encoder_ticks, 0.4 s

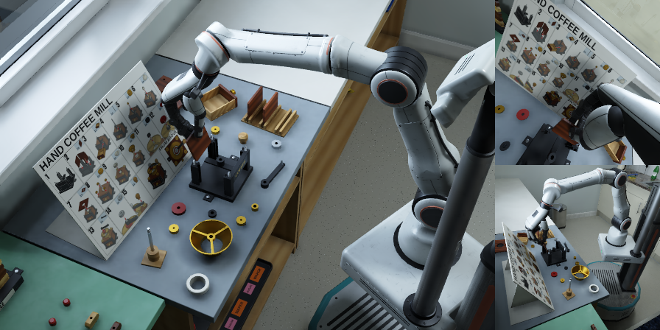R joints -28 19 82 -18 65 -16, 612 319 150, -22 -9 -97, 87 43 -23, 2, tips 21 54 177, 34 77 178, 9 78 177, -14 61 80, -31 59 72. Torso joints 346. Base. Camera -440 980 1389, 52 -42 -74, -63 -78 -1
1731,2269,2978,1848,2785,1871,2,21,54,177,34,77,178,9,78,177,-14,61,80,-31,59,72,346,0,0,2048

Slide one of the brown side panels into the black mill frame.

1728,2111,3233,1937,2456,1974,0,23,67,172,32,71,176,9,73,175,-14,61,79,-30,59,73,346,0,0,2048
